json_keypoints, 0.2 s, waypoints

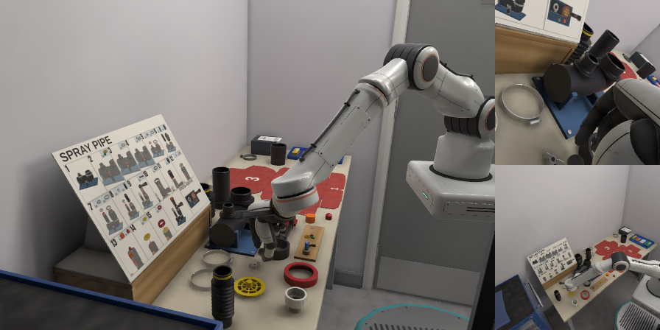R 640 289 45, 3 -13 -99, 38 -92 13, 4, tips 24 48 155, 25 85 156, 9 62 105, -14 57 94, -30 56 85. Base. Camera 573 1182 586, 11 -94 -32, -99 -12 1
{"arm": {"points": [636.5, 304.0, 163.6, 635.3, 300.0, 43.0, 644.6, 277.6, 46.2], "thumb": [24.0, 47.9, 154.7], "index": [25.5, 85.4, 156.5], "middle": [9.1, 61.9, 104.9], "ring": [-14.0, 57.0, 93.6], "little": [-30.1, 55.6, 84.9]}, "base": [0.0, 0.0, 0.000]}

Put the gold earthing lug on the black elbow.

{"arm": {"points": [637.4, 304.1, 163.7, 635.9, 299.6, 43.2, 645.2, 277.4, 46.3], "thumb": [24.2, 47.4, 153.9], "index": [25.4, 84.2, 156.0], "middle": [8.8, 61.5, 104.8], "ring": [-14.0, 57.1, 93.4], "little": [-30.4, 55.8, 84.4]}}
